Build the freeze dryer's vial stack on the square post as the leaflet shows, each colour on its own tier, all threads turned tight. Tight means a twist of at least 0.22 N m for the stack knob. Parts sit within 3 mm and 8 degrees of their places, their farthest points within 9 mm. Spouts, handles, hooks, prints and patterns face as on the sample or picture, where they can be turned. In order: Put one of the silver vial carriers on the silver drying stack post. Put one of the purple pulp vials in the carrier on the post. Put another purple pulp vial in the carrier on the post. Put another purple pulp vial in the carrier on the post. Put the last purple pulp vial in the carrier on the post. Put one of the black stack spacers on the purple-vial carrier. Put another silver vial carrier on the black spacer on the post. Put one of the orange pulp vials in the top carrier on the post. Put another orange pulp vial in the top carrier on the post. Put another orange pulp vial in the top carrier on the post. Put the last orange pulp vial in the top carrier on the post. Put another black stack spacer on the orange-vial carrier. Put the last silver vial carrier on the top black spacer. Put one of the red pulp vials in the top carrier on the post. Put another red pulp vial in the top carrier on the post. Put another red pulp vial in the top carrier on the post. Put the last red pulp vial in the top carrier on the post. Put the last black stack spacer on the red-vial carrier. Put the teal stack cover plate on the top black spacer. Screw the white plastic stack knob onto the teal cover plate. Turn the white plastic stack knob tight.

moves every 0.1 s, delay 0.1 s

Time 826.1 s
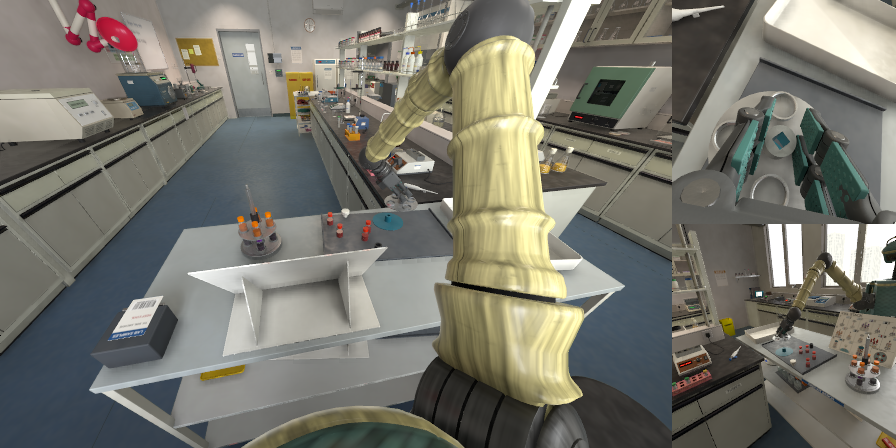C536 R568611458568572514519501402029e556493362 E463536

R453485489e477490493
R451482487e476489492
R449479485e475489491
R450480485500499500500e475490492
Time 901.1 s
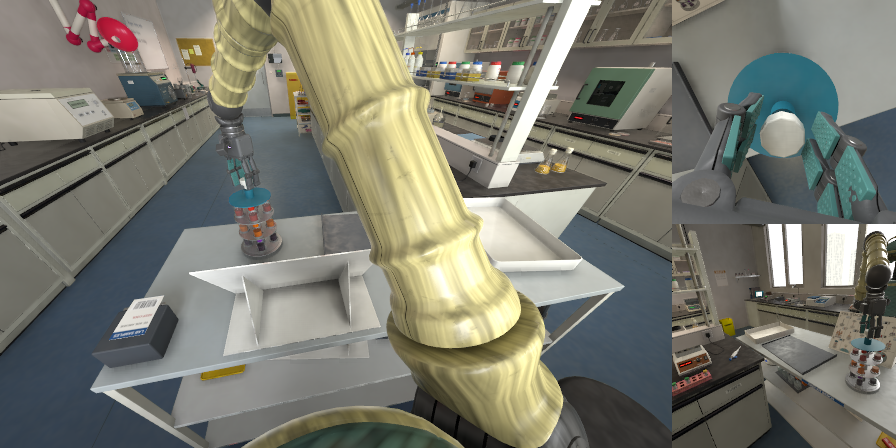C536 R425579423500600500407500538052e489478330 E463536

R500499499500448500500
R500500500500448500500e530506525
R500500500499449500500
R500500500499448500500
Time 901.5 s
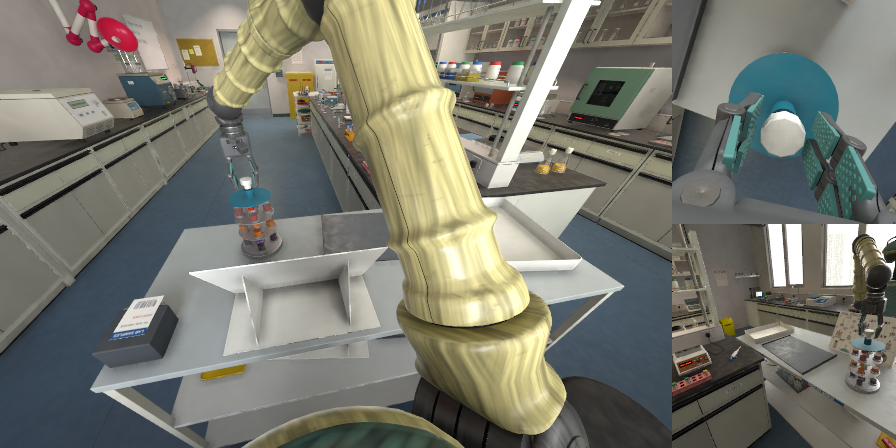C536 R425579423501600501408501461052e501479340 E463536

R500500499500448500500
R499500499500449501500
R499500500500448501500
R500500500500448500500e524516523
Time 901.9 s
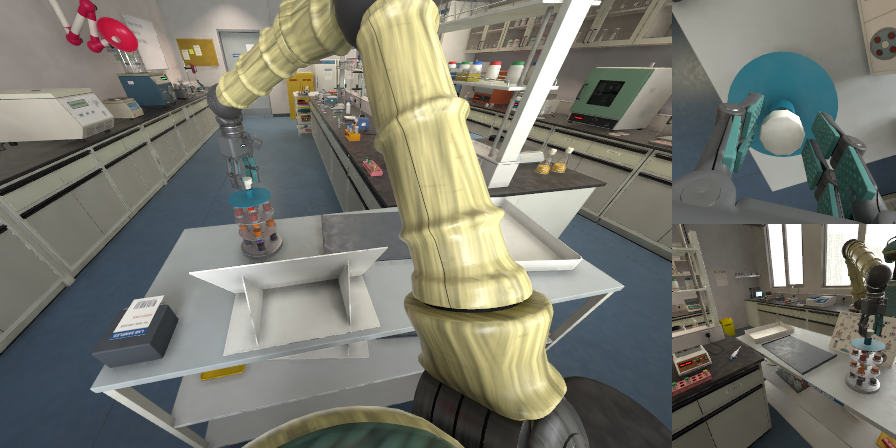C536 R424579423500600501462501407052e512484350 E463536

R500500500500448500500
R500500500499448500500
R500500499500448500500
R500500499500449500500
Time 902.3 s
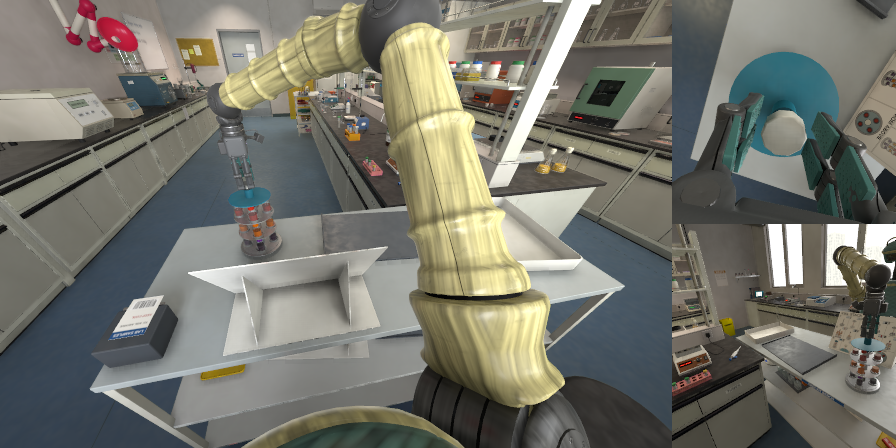C536 R424579423500600500539500408052e521490359 E463536

R500500499500449500500
R500500500500448500500e515519518
R499500500499448500500
R500500500499448500500
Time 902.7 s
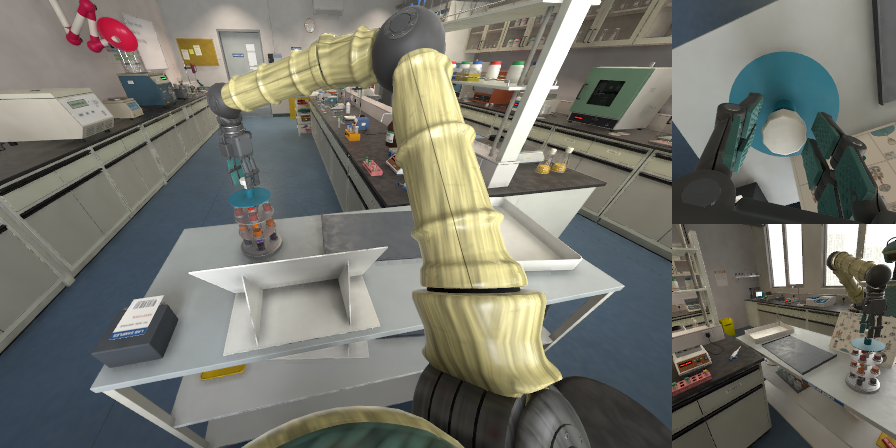C536 R425579423500600501593500462052e528497366 E463536

R500500499500448501500
R499500499500460501500
R500499500500481500500
hold
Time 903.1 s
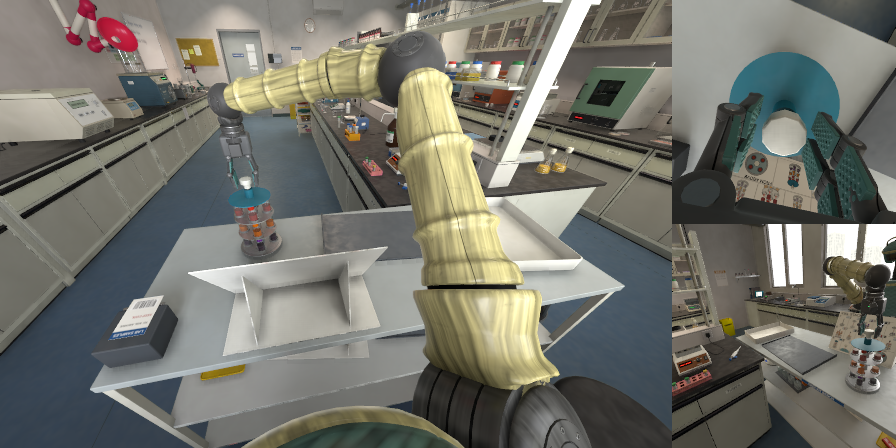C536 R424579423500600500596500526052e532504371 E463536

R499500499
R500500499500501500474
R500500499
hold
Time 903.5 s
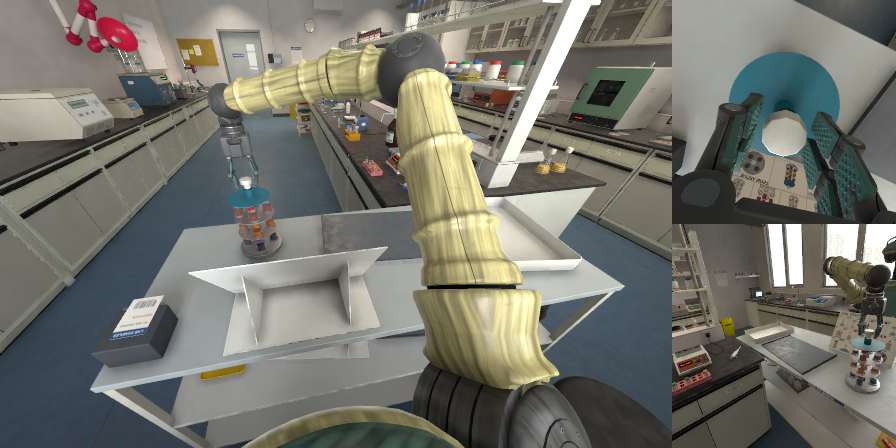C536 R425579423500600500596500527044e532504372 E463536

hold
hold
hold
R499499500500511500500e499499499
R499499499500532500500
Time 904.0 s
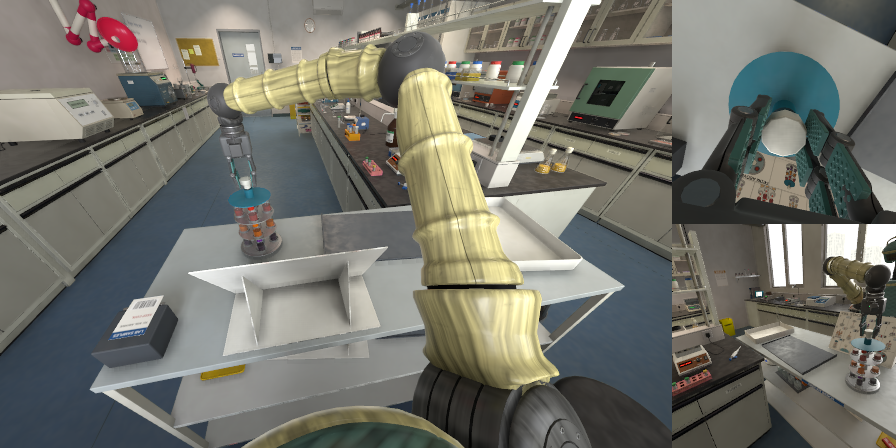C536 R425579423500600500597500525037e532504371 E463536

R499499499500547500500
R499500499500552500500e490483487
R499500499500552500500
R500500499500551500500
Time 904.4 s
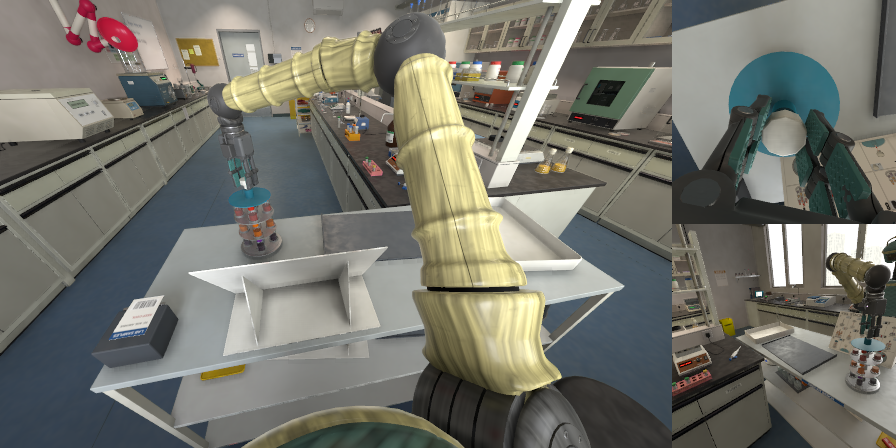C536 R424579423500600500590500457037e529499367 E463536

R500500499500552499500e487484484
R500500499500552499500
R500500499500552500500
R500500499500552499500
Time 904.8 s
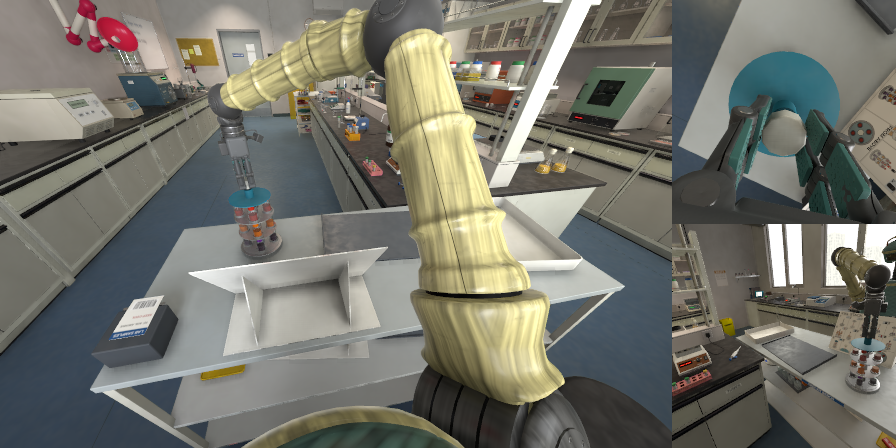C536 R424579423500600500534501406037e523492360 E463536

R500500499500552499500
R500500499500552499500e480486480
R500500499499552499500
R500500499499552500500
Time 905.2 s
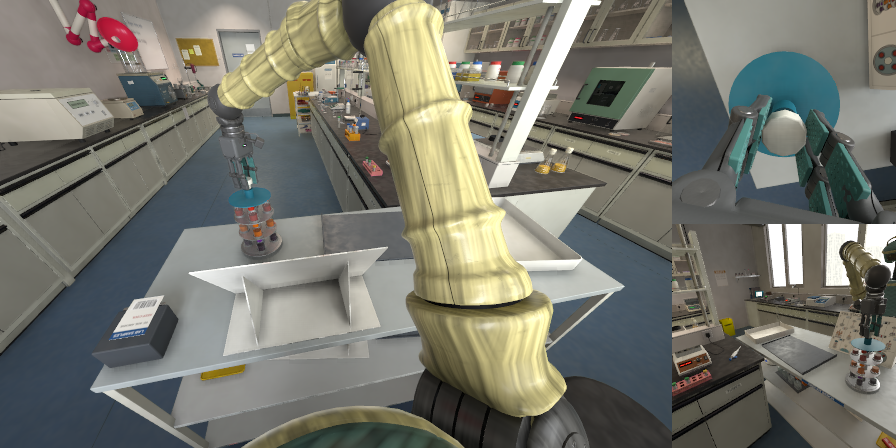C536 R425579423500600501458501409037e515485352 E463536

R500500498499552499500
R500500498499552499500
R500500498499552500500
R500500498500552500500e474495479
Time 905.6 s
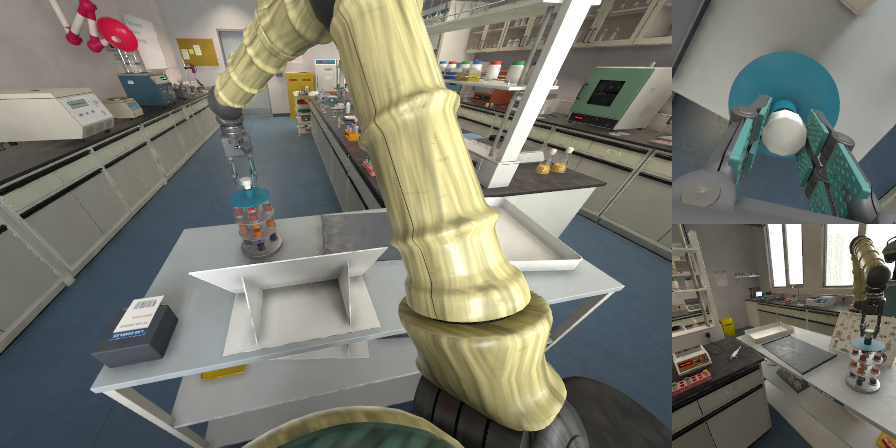C536 R425579423500600501406500466037e504480342 E463536

R500500498500552500500
R500500498499552500500
R499500498500552500500
R499500498500552500500
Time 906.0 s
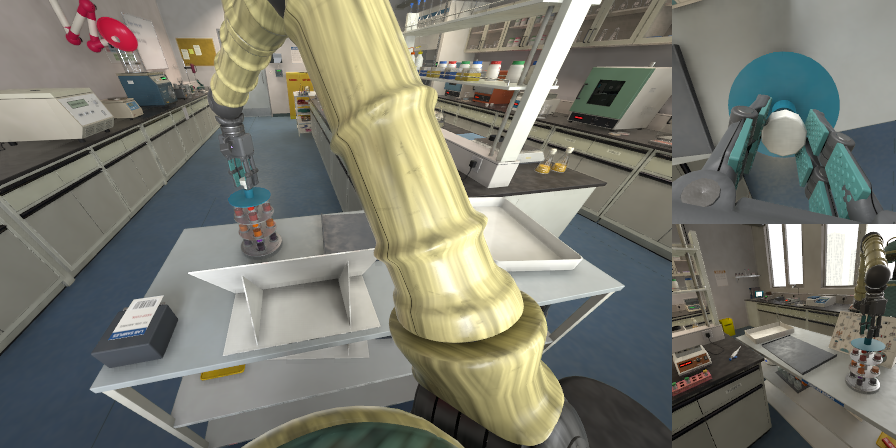C536 R425579423500600500410500543037e492478333 E463536

R499500498500551500500
R499500499500552499500e471504481
R499500499500552499500
R499500499500552500500
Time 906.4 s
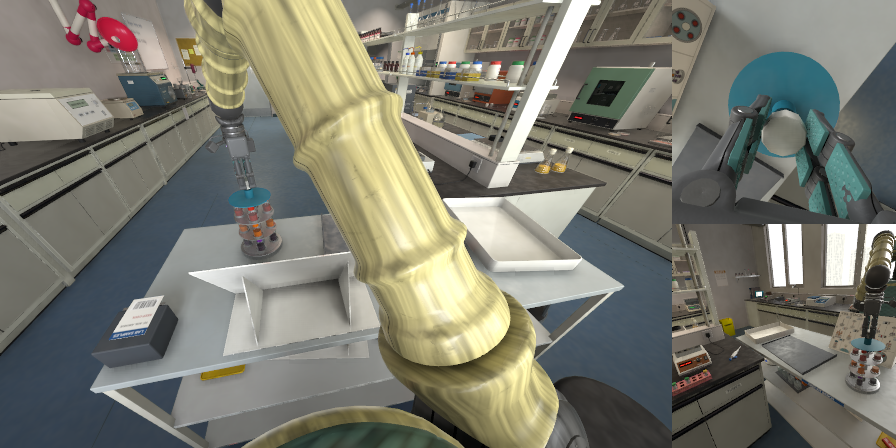C536 R425579423500600500466500594037e479480324 E463536

R499500499500540500500
R499500499500519500500
hold
hold
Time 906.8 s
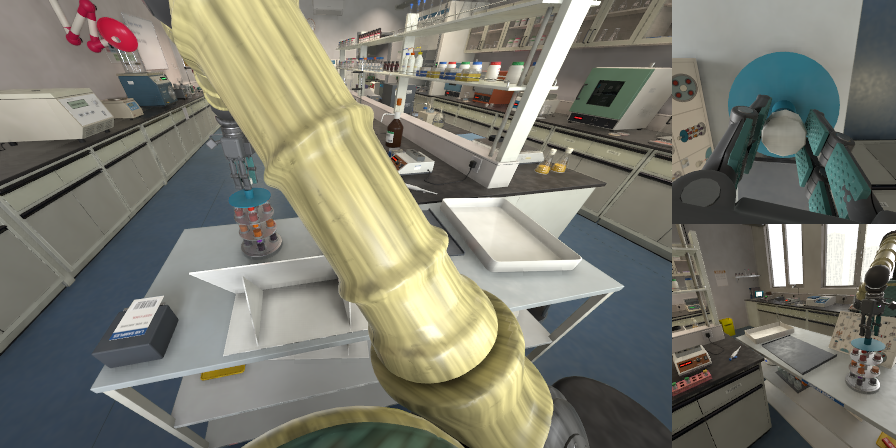C536 R425579423500600501512499599037e470482318 E463536

R499500499500499500515
hold
hold
hold
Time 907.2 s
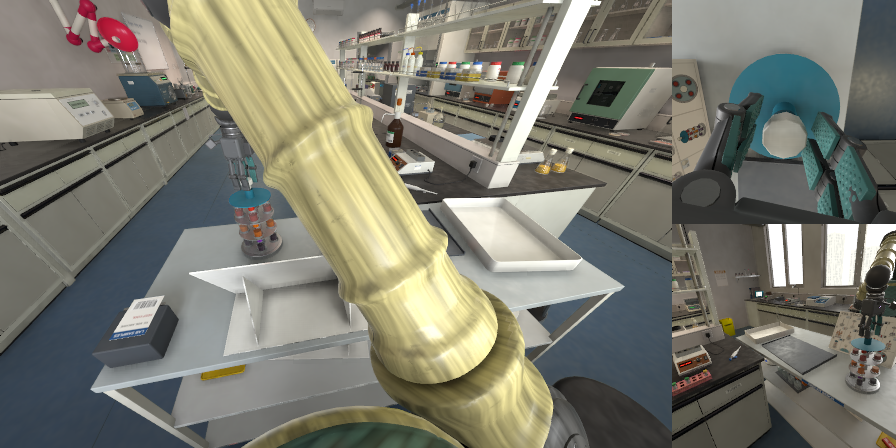C536 R424579422500600501512499599052e470482318 E463536

R500499500500496500500
R500499500500478500500
R500500499500459500500
R501500500500450500500
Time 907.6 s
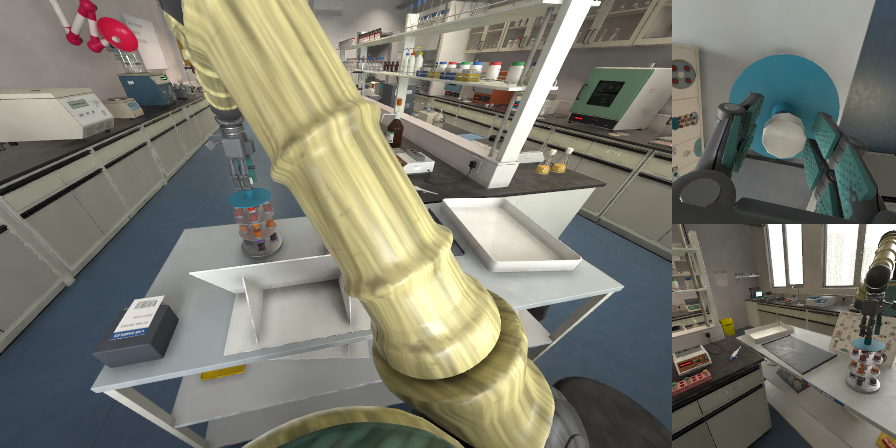C536 R425579423500600501490499599052e472481319 E463536

R501500500500448500500
R500500500500448500500
R499500499500448500500
R500499500500448500500e532500523
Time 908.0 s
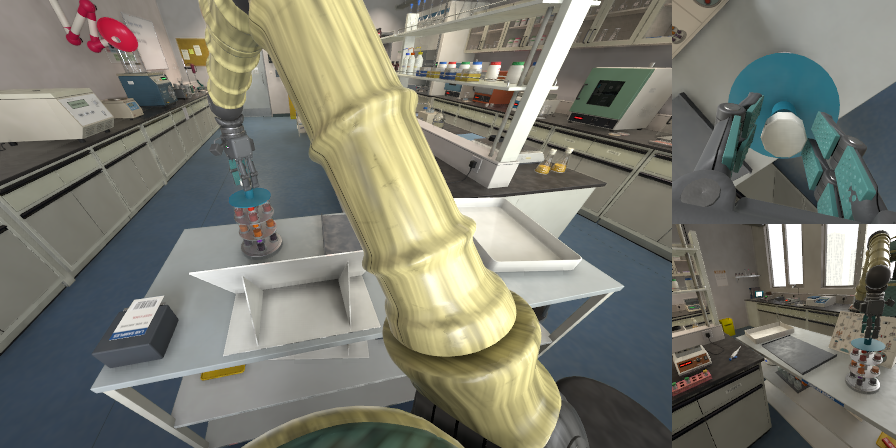C536 R425580423500600501422500563052e484479327 E463536

R500499500499448500500
R500499500499449500500
R500500499500449500500
R500500499500448501500
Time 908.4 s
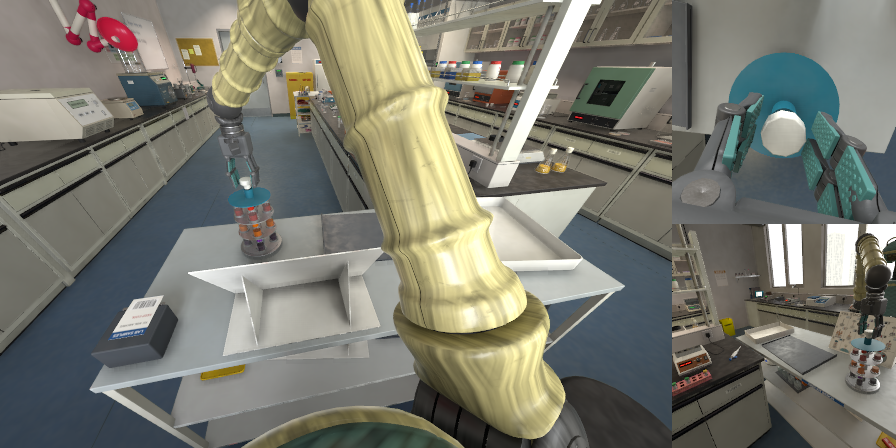C536 R424579422501600500401501489052e497479337 E463536

R500500500500449501500
R500500500500448500500e527510525
R499500499500448500500
R499500500500448500500
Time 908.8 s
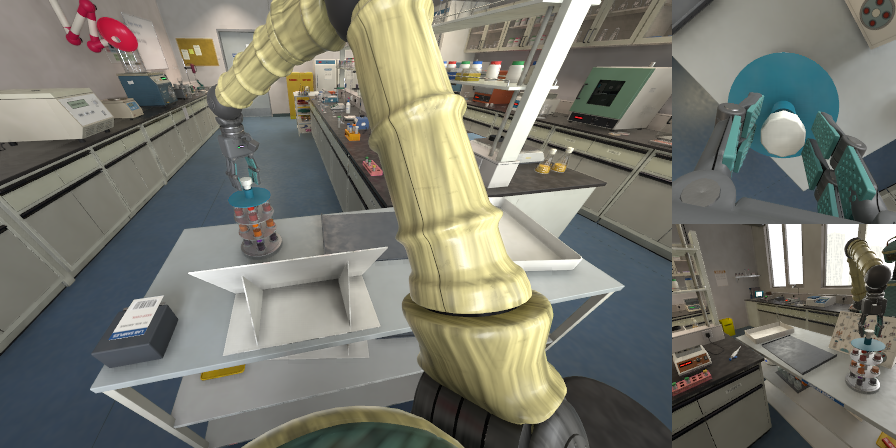C536 R424579422500600501438501422052e509482347 E463536

R500500500500448500500
R500500499499449500500
R500500499499448500500
R500500500500448500500e520518521
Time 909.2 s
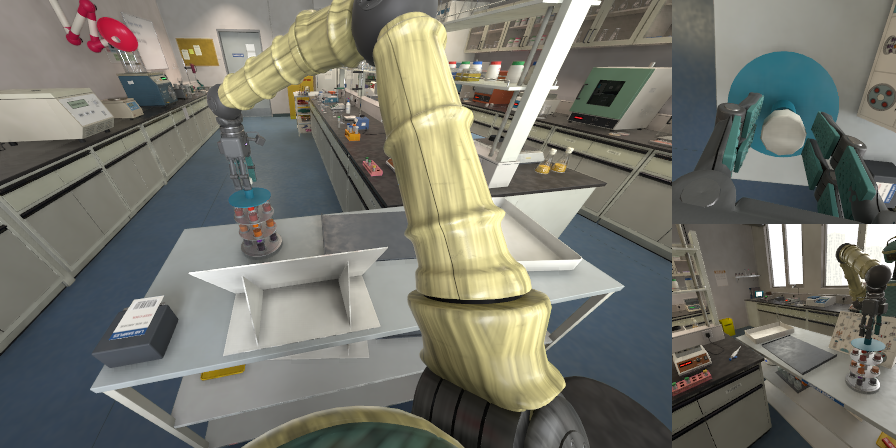C536 R424579422501600500511500401052e518488356 E463536

R500500500500448501500
R500500500500448501500
R500500499500449500500
R499499499500449500500
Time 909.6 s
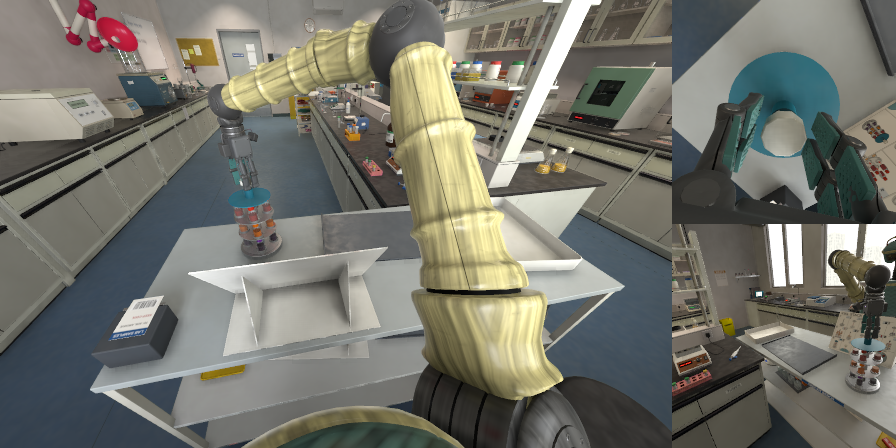C536 R424580423500600501578500438052e526495364 E463536

R499500499500448500500
R500500500500448500500e511519515
R500500500500451500500
R500500500500470500500
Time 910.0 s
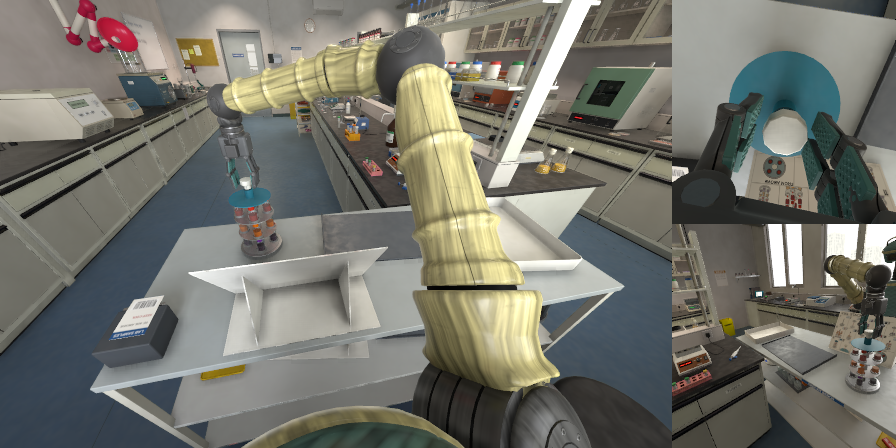C536 R424579423500600501599500511052e531503370 E463536

R500500499500489500500
hold
R500499499500501500474
R500500500
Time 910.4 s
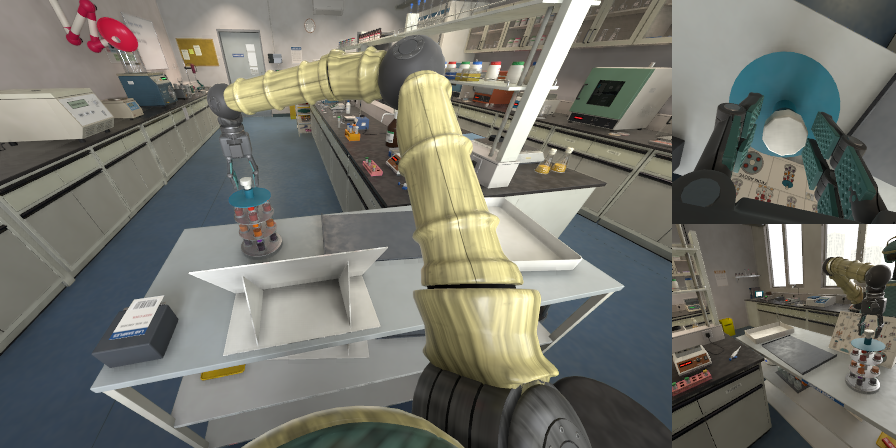C536 R425579423500600501596500529052e532505372 E463536

hold
hold
R499500500500503500500
R499500500500522500500
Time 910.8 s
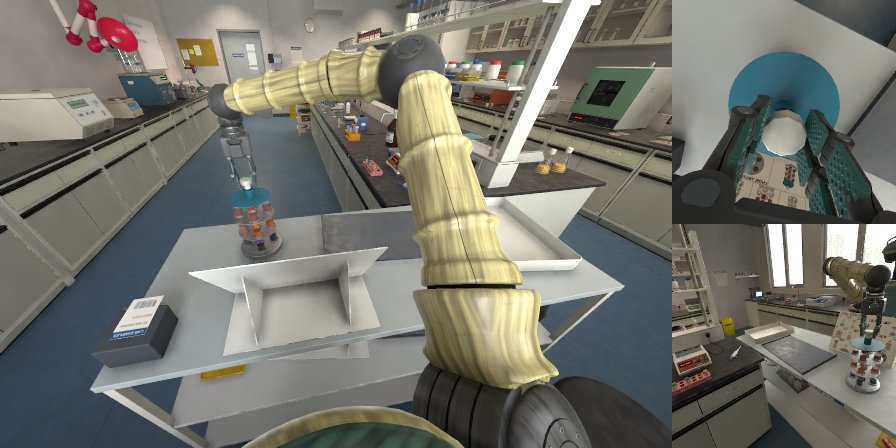C536 R425579423500600501596500527037e532505372 E463536

R499500499500541500500e494488491
R499500499500550500500
R500500499500552500500
R500500499500552500500
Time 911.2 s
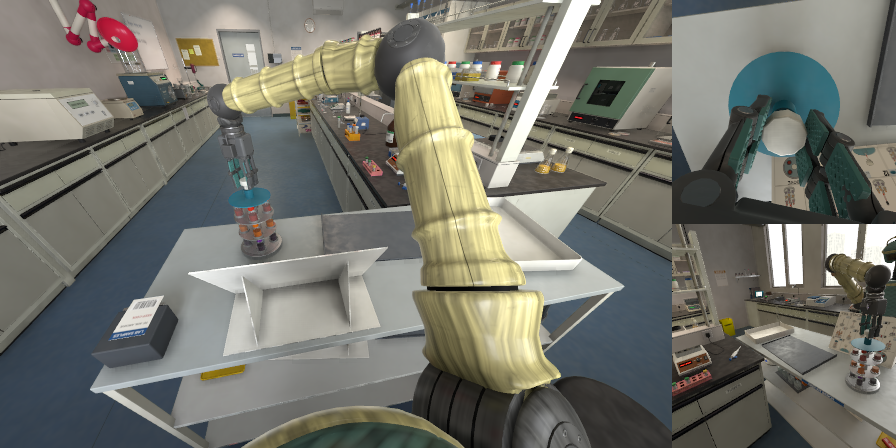C536 R424579422500600500595500468037e529501368 E463536

R500500499500552500500e488484485
R500500499500553500500
R500500499500552500500
R500500499500551499500e483484482
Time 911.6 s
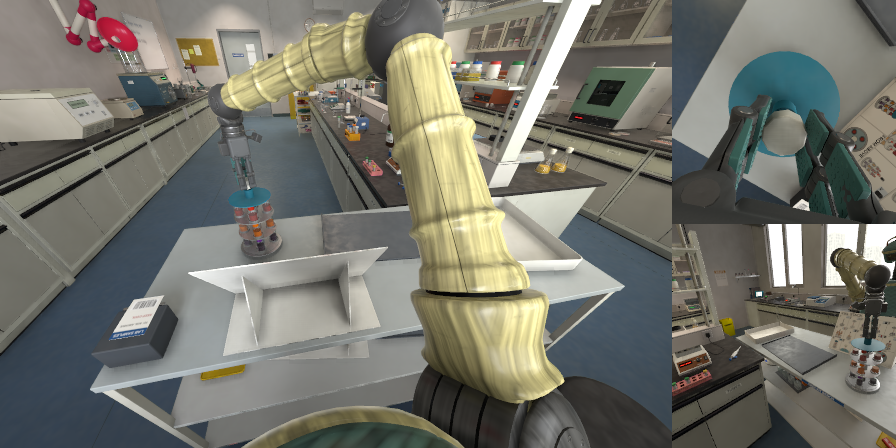C536 R424579423500600500544500410037e524493362 E463536

R500500499500552499500
R500500499500552499500
R500500499500552499500
R500500499500552499500e478488480
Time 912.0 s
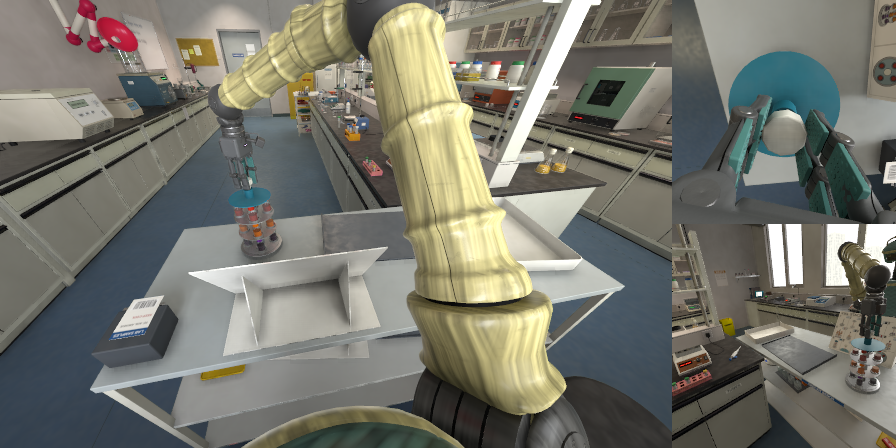C536 R424579423499600501468500405037e516486353 E463536

R500500498499552499500
R500500498499552499500
R500500498499552499500
R499500498499552500500
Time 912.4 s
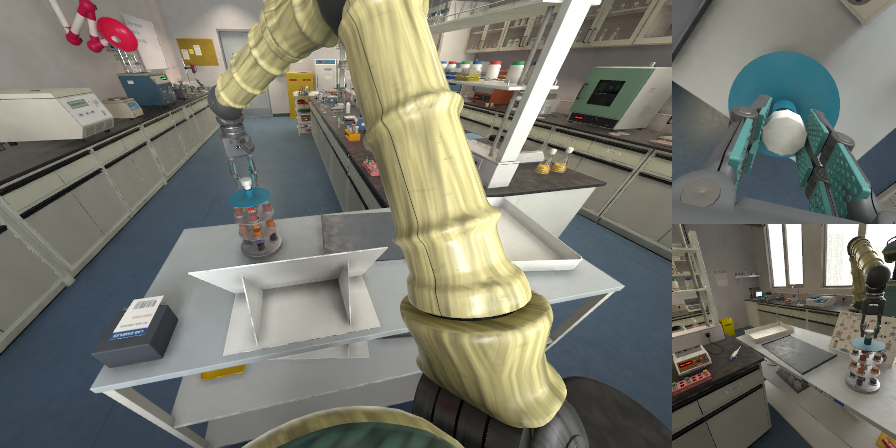C536 R425579423500600501410500456037e506481344 E463536

R499500498500552500500
R499500498500552500500
R499500498500551500500e473499480
R499500498500552500500
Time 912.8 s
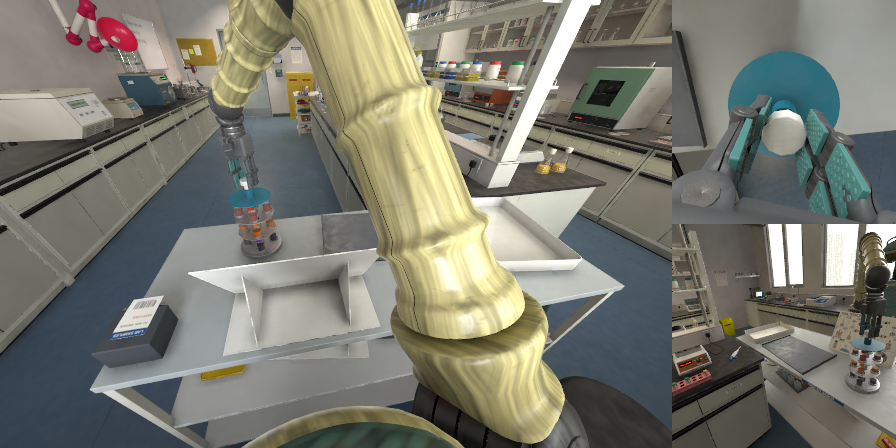C536 R425579423500600501405500532037e494478334 E463536

R499500498500552500500
R499500498500552499500
R499500499500552499500
R499500499500552499500
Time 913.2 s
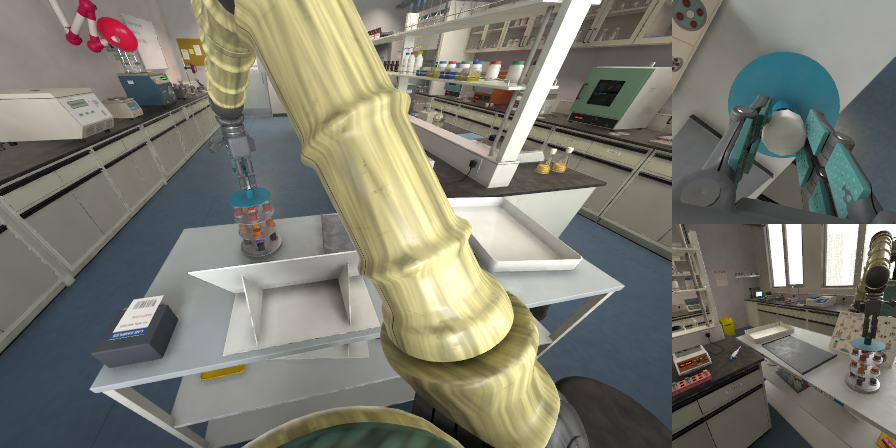C536 R425579423500600501456499590037e481479325 E463536

R499500499500548499500
R499500499500530499500
R499500499500511500500
hold
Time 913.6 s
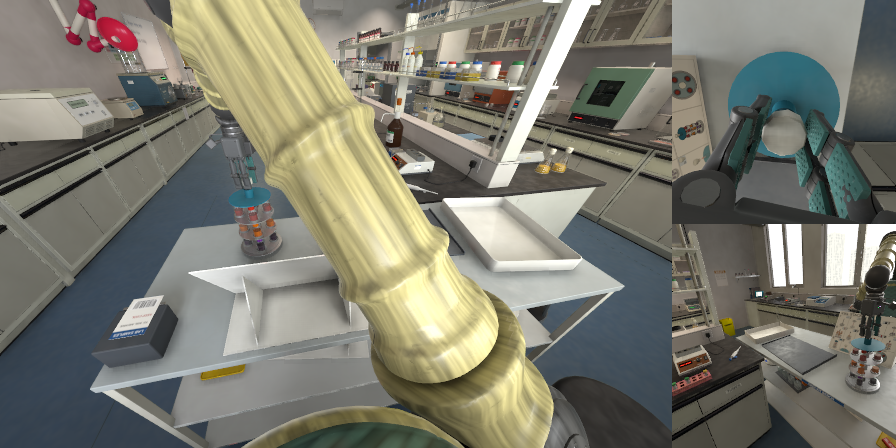C536 R425579423500600501511499599037e470482318 E463536

hold
R499500499499499500515
hold
hold
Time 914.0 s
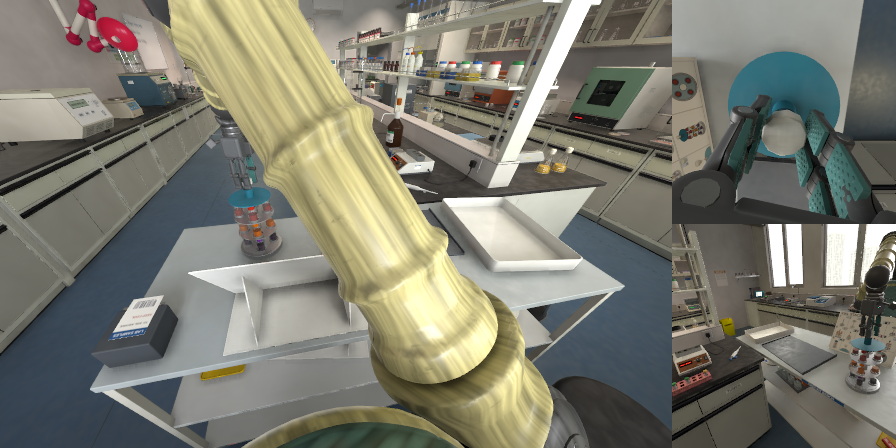C536 R425579422500600500511500599042e470482318 E463536

R500500500500500500500
R500500500500488500500
R500500500500467500500e521492513
R500499500500453500500
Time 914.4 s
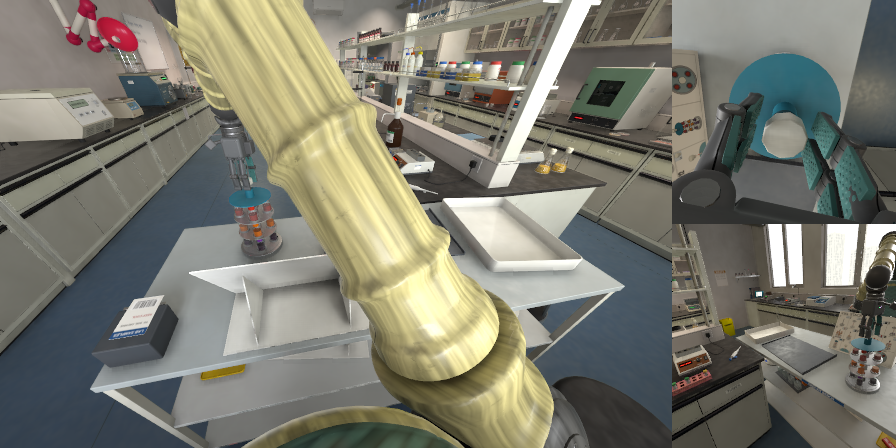C536 R424579422500600500497500600052e471482319 E463536

R501499500500449500500
R500500499500449500500
R499500499500448500500
R500500500499449500500
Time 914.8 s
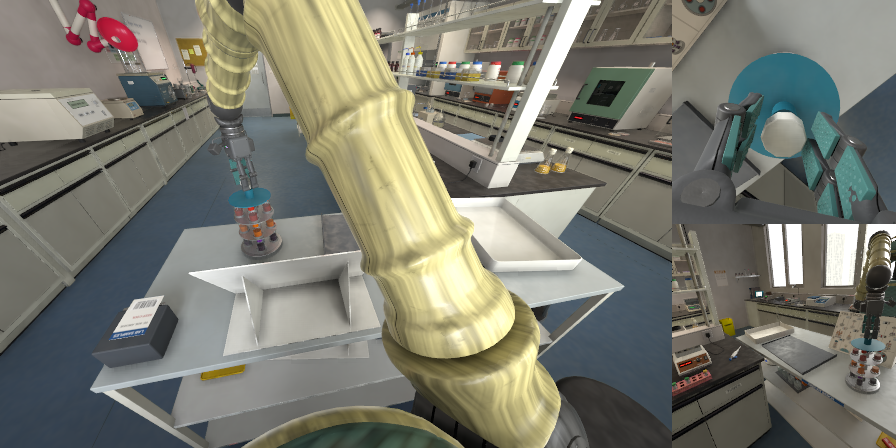C536 R424579422501600501428500570052e483479327 E463536

R501500500499448500500
R500500500500448501500e533502525
R500499499500448501500
R500499499500448500500
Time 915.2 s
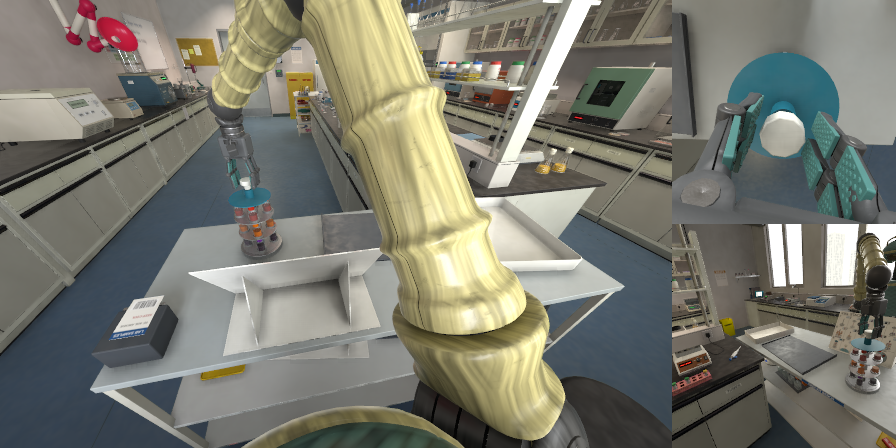C536 R424579423500600501400500498052e496479336 E463536

R500500500500448500500
R499501500499449500500
R500500500499449500500
R500500500500448500500e526513523
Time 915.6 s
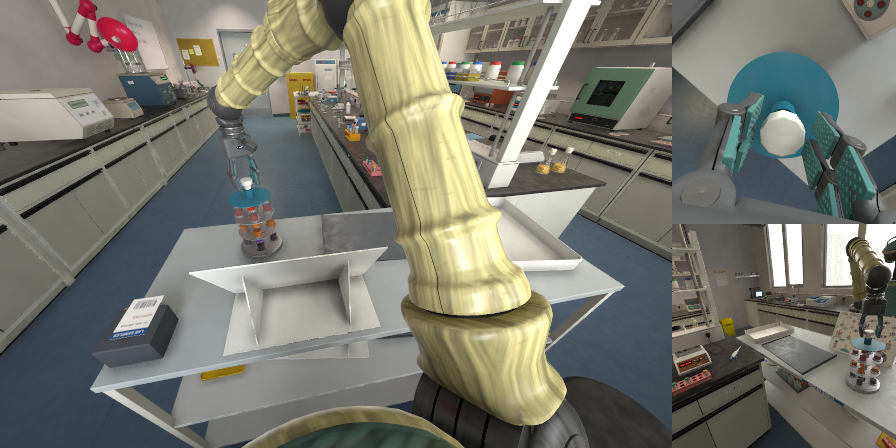C536 R424580422501600500430500428052e508482346 E463536

R500499499500448501500
R500500499500448500500
R500500500500448500500
R499500500500449500500
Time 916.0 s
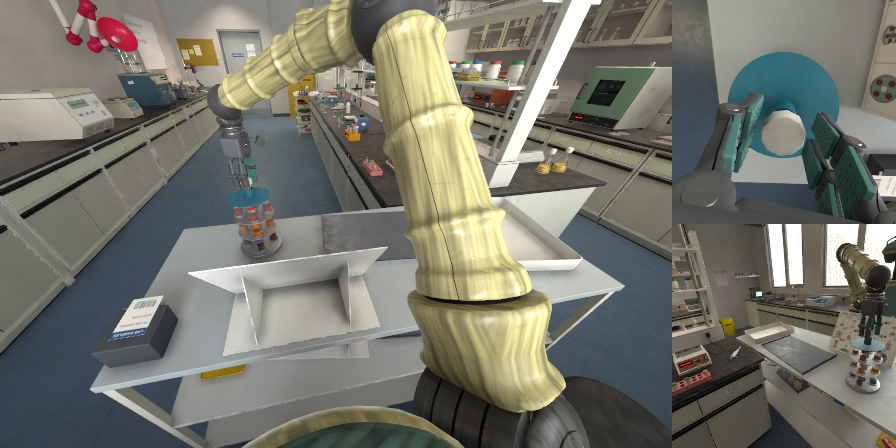C536 R424579422501600501502501400052e518487355 E463536

R500500500499449500500
R500500499499448500500e518519520
R500500499500448501500
R500500500500448501500
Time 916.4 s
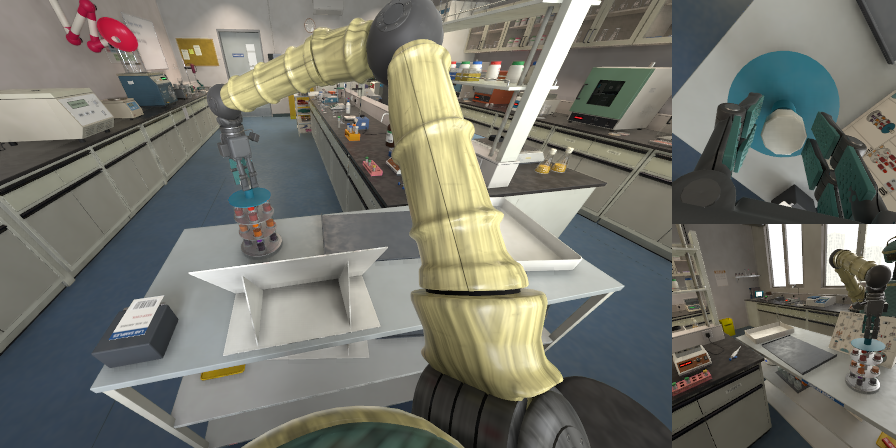C536 R424580422501600500572500431052e525495363 E463536

R500500500500449500500
R499500499500449500500
R499500499500448500500e510519514
R500500500500460500500
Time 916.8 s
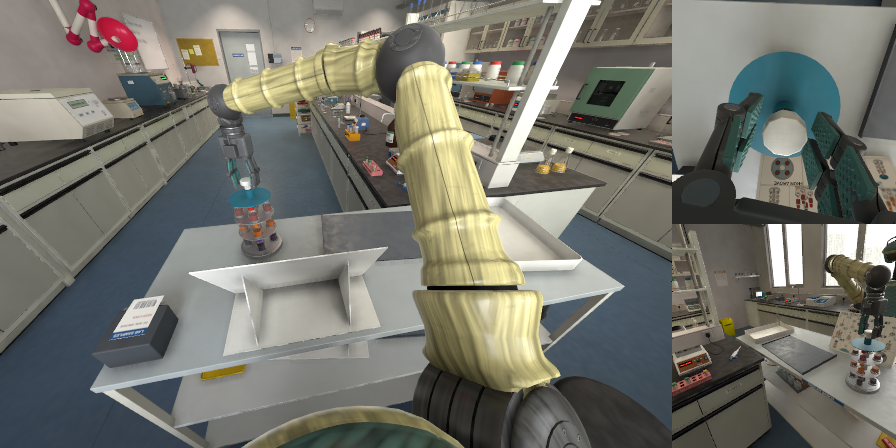C536 R424580422500600500600500501052e530502370 E463536

R500500500500481500500
hold
hold
R500499499500500500474
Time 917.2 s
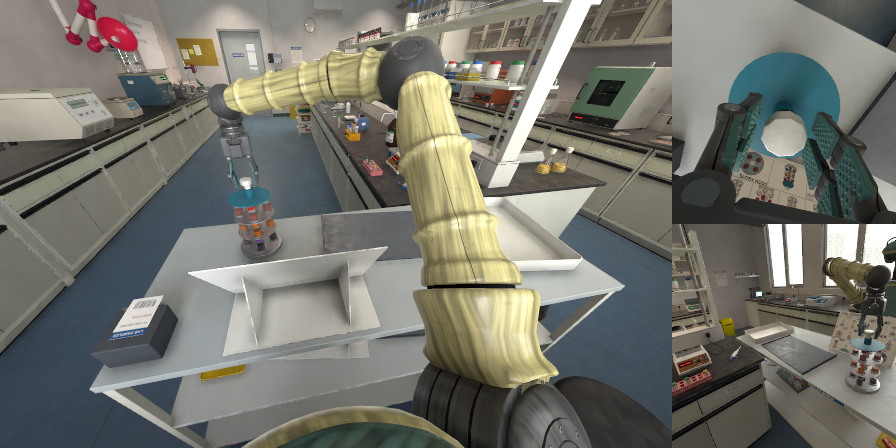C536 R424579423500600501596499528052e532505372 E463536

hold
R500500500
hold
hold
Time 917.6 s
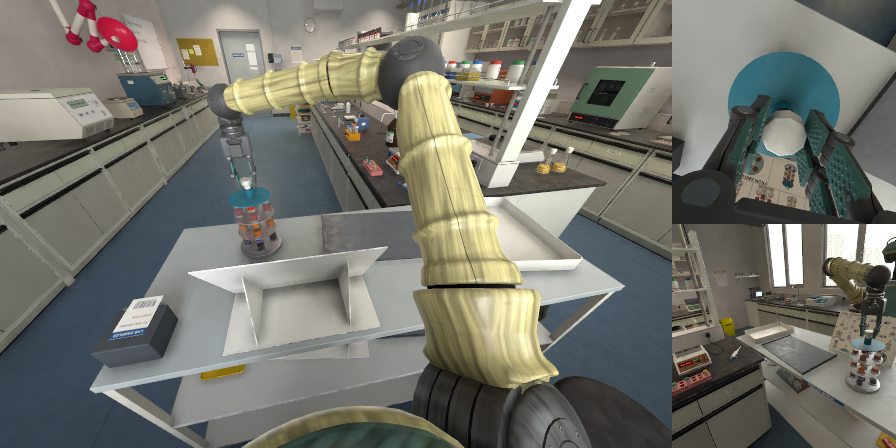C536 R425579423500600501596499528037e532505372 E463536

hold
R499500499500512500500
R499500499500533500500
R499500499500547500500e493486490
R499500499500552500500
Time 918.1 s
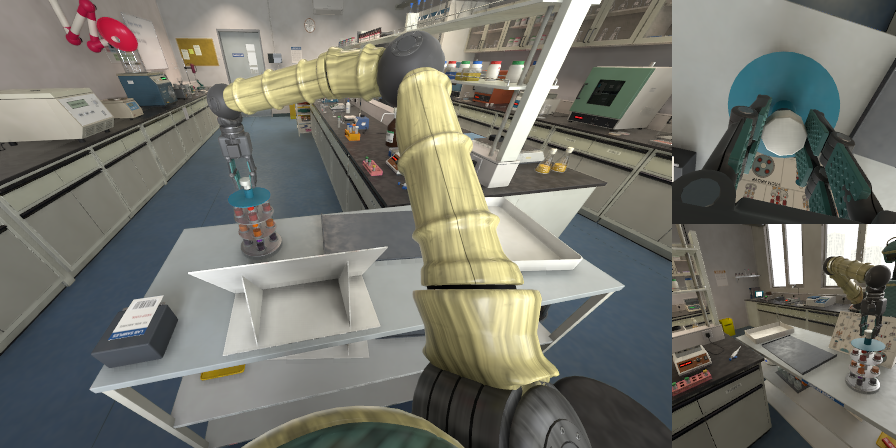C536 R424579422500600500600500506037e531503370 E463536

R500500499500552500500
R500500499500551500500
R500500499500552500500e488484485
R500500499500552500500
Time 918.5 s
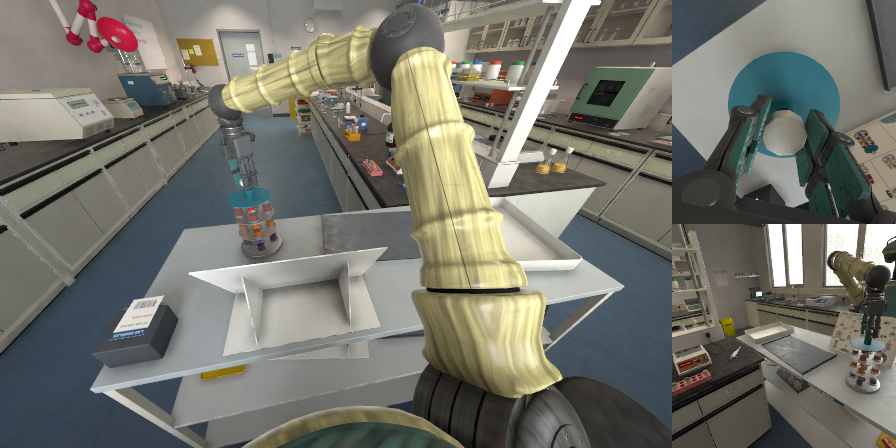C536 R425580423500600500575500434037e526496365 E463536

R500500499500552500500
R500500499500551499500
R500500499500551499500e481485481
R500500499500552499500
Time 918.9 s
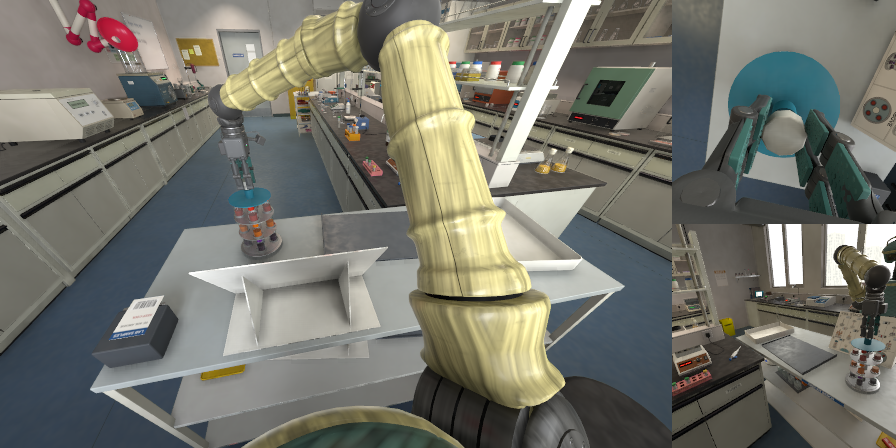C536 R425580423500600500506500400037e520489357 E463536

R500500499500552499500
R500500498500552499500e477488479
R500500498499552499500
R500500498499552499500
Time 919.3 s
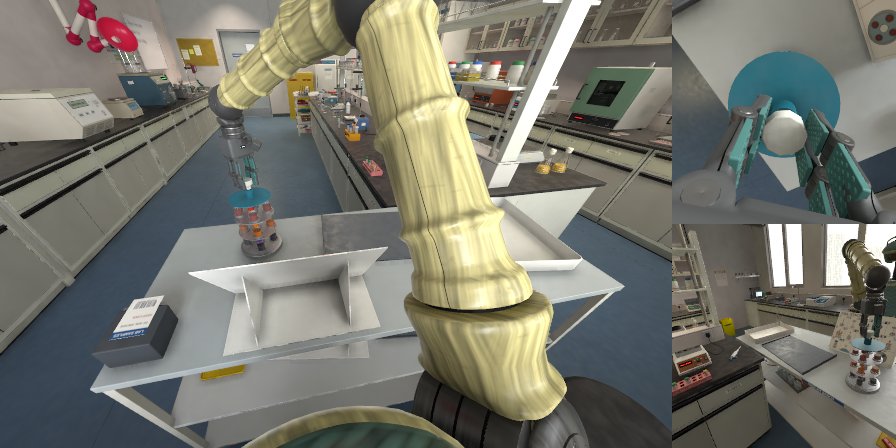C536 R425580423500600501434500425037e511483348 E463536

R500500498499552499500
R499500498499552499500
R499500498500551499500
R499500498500551499500e472497479
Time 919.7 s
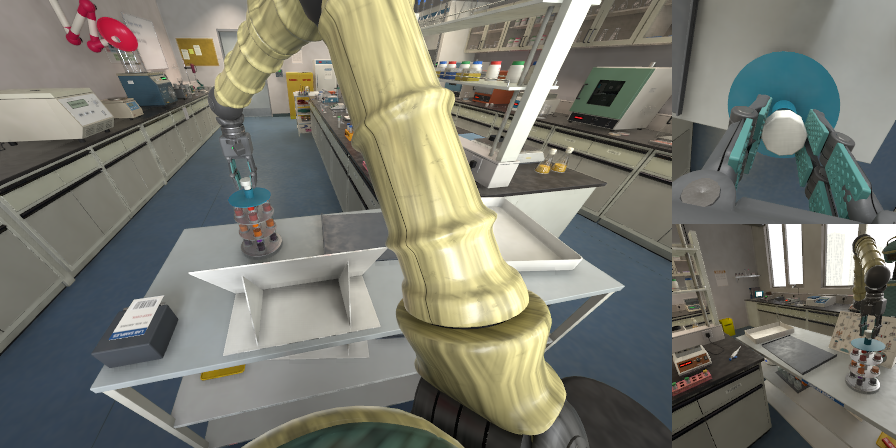C536 R425579423500600500400500494037e499479338 E463536

R499500498500552499500
R500500498500552499500
R499500499500552499500
R499500499500551499500
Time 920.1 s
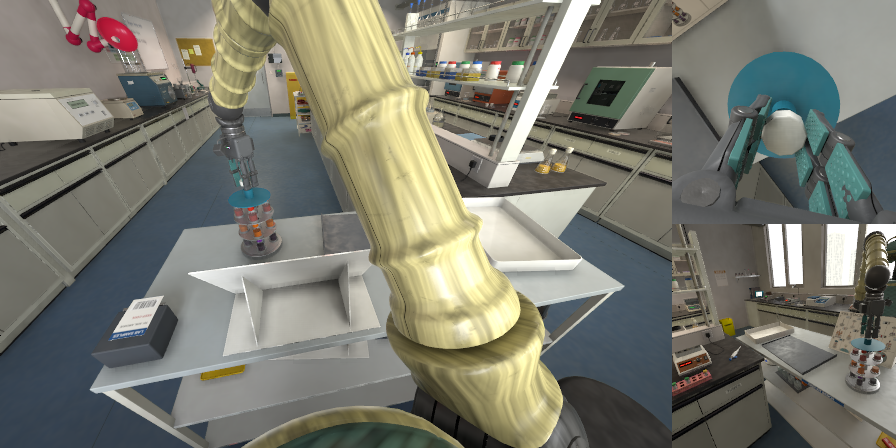C536 R425580423500600501425499567037e487478329 E463536

R499500499500551499500
R499500499499552499500
R499500499499540499500
R499500499499519499500
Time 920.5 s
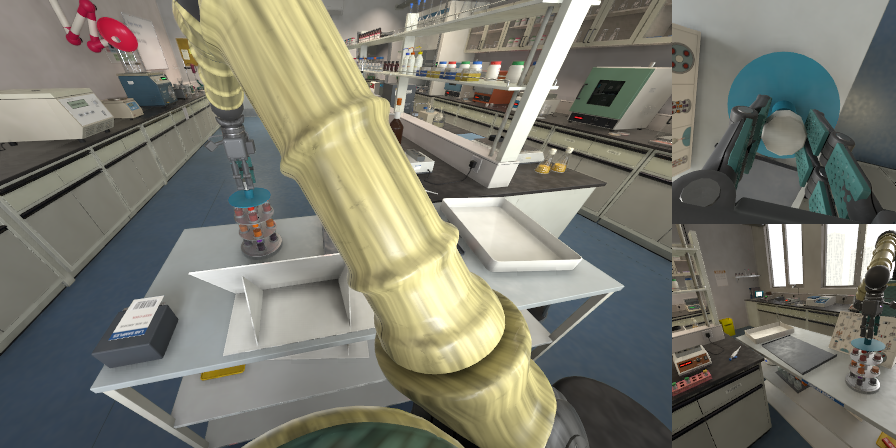C536 R425580423500600501494499600037e473481320 E463536

hold
hold
R499500499499499500515
hold
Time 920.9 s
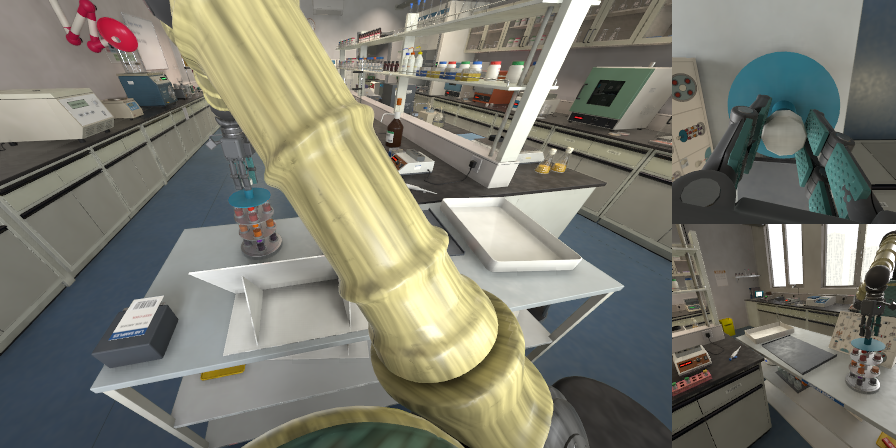C536 R425580423500600501512499599037e470482318 E463536

hold
hold
R500500500500496500500
R500500500500478500500
